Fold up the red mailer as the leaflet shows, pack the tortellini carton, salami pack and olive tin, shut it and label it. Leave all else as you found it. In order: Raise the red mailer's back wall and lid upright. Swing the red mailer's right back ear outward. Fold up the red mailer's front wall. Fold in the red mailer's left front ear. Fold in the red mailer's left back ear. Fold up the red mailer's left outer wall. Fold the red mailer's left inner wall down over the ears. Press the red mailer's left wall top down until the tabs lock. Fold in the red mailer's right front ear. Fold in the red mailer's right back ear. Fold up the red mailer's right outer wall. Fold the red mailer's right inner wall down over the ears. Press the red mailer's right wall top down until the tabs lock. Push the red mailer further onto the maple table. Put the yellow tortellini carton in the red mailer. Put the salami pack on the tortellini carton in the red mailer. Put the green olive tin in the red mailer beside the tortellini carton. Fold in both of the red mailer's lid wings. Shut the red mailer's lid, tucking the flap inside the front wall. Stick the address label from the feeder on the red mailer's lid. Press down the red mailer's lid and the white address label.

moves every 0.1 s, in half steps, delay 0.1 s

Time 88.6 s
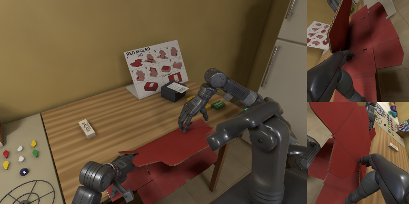C535 R546643406512599506410513459096t515487622i520607624m504607624r487608621l473603603e628630414 L473662355492598516442509419096t514531612i521377614m504379616r488377612l472382591e439658268

R500516497 Lm500504501r499499499
R494480511496506493500
R489444525492514491500i503500500 Lt502494504m501504501
R484422538489522491500 Lr499499499
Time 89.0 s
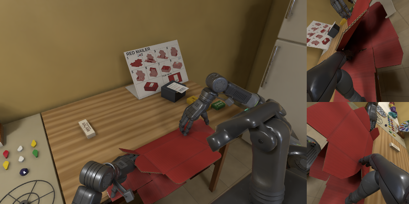C535 R546641406512599502409512462096t515487622i521607624m504607624r487608621l473603603e626628415 L473662355493598516443509419096t514530613i521377614m504377615r488377611l472382591e439659268

R481422549486528491500
R474440559482532493500
R466458568480532494500i500503499 Lm499503502r500500501
R463478576486532497500 Lt500493504
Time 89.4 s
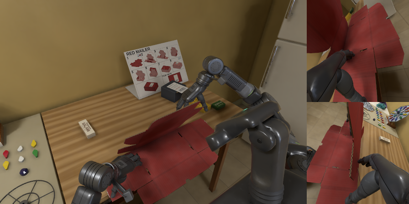C535 R542627417516598487403513480096t515487622i522604625m504607624r487608621l473603603e617620415 L473662355493598516442509419096t516531612i521377614m505378615r487376610l472382591e439659268

R467496583493530499500i499503499e470480498
R488518588499530501500 Lm499502502
R515532589503530506500
R550538577506528514500 Lm498502502
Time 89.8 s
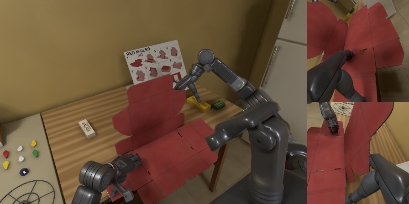C535 R538627434512597479401513501096t515487622i521607624m504607624r487608621l472603603e614619415 L473662355493598516442509419096t515531612i521377614m505378615r487376611l472382591e439658269

R576536554508530520500 Lt500492504m498501502
R582536509508532517500
R572536462507534513500
R554540430503534509500
